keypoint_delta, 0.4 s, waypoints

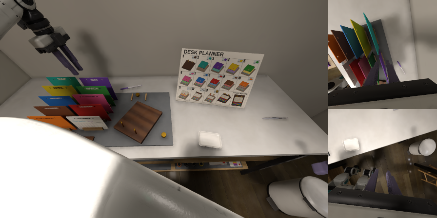R 406 312 50, 0 100 0, 91 0 -41, 30. L -431 320 500, 12 99 3, 13 -4 99, 27. Base. Head 24 52. Camera 1343, 0 78 62, 100 0 0

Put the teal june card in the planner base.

R500500500 L411511498464504492479499492 B500500500
